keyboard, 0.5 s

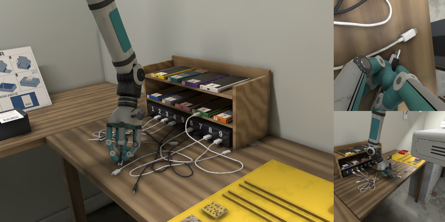R -165 447 855, -15 85 -51, -93 6 36, 9, tips 0 -9 143, -23 7 85, 9 10 149, 10 -11 111, 4 -11 124. Base. Camera 459, -2 34 94, 100 7 0

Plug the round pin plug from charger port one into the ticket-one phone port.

> x9
